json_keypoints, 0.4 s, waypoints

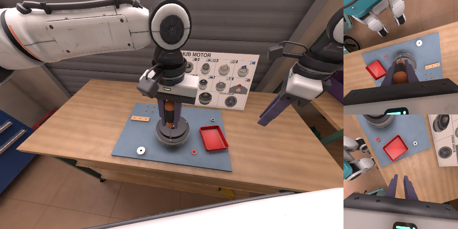R 342 -353 209, 0 0 -100, 69 -72 -1, 22. L 373 -39 207, 0 0 -100, 39 92 0, 29. Base. Head -8 49. Camera 147 -11 509, 65 -9 -75, -14 -99 0
{"right": {"points": [342.2, -353.4, 329.4, 327.2, -337.8, 209.5, 356.3, -368.1, 209.3]}, "left": {"points": [372.7, -38.9, 327.3, 382.6, -16.6, 207.3, 363.8, -61.4, 207.3]}, "base": [0.0, 0.0, 0.000], "head": [-0.143, 0.855]}

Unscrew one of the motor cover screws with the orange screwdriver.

{"right": {"points": [342.2, -353.5, 329.3, 327.2, -337.9, 209.4, 356.3, -368.2, 209.2]}, "left": {"points": [372.7, -39.5, 324.8, 379.2, -31.8, 204.8, 366.7, -47.4, 204.8]}, "base": [-0.1, 0.0, 0.000]}
